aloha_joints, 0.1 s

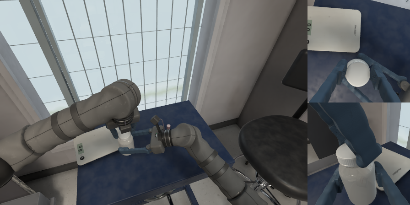R joints 6 22 -16 112 -124 66 -67, 502 -37 886, 39 87 -31, 91 -41 0, 54. L joints 68 10 -72 106 103 -140 -41, 505 -40 955, 37 2 -93, 5 -100 0, 46. Camera 100 -26 1435, 72 -24 -65, -31 -95 0
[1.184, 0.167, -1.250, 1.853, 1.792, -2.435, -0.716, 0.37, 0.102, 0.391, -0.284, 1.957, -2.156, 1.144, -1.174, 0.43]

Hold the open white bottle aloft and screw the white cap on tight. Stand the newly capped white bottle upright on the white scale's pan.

[0.978, 0.212, -1.011, 1.926, 1.649, -2.324, -1.529, 0.33, 0.135, 0.407, -0.299, 1.923, -2.103, 1.176, -1.229, 0.39]
